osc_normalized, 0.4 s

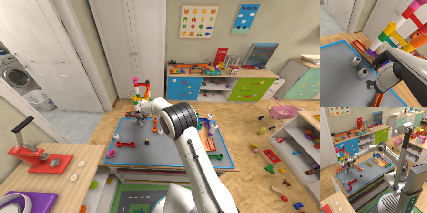R 599 541 875, 0 -1 -100, 85 52 -1, 51, tips 21 31 176, 33 103 178, 9 103 178, -14 57 93, -30 55 84. Base. Camera 21 186 1633, 70 24 -68, 32 -95 0

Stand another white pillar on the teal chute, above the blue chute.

[-0.021, 0.151, -0.034, 0.000, -0.003, -0.112, 0.26, 0.000, 0.000, 0.000, 0.000, 0.000, 0.000, 0.000, 0.000, 0.000, 0.000, 0.000, 0.000, 0.000, 0.000, 0.000, 0.000, 0.000, 0.000]
